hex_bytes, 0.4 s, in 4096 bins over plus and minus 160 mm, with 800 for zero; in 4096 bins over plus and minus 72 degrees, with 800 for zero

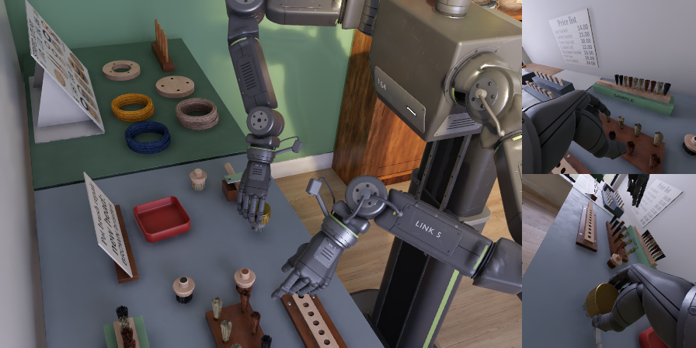R 41 784 894, 0 100 1, -18 0 -98, 48, tips 13 10 105, 18 70 106, 3 69 106, -10 63 102, -23 64 92. L 75 677 595, -52 84 16, 30 0 95, 33, tips 13 -8 105, 13 -71 106, 5 -37 62, -9 -33 55, -18 -33 50. Base. Camera 1707, 3 60 80, 100 -6 0

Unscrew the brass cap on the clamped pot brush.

8057FE8068027FEAF63F98057857FD7FF86480180085880280087B800806869801800800800800800800983800800800800800800800800800800800800800800800800800800
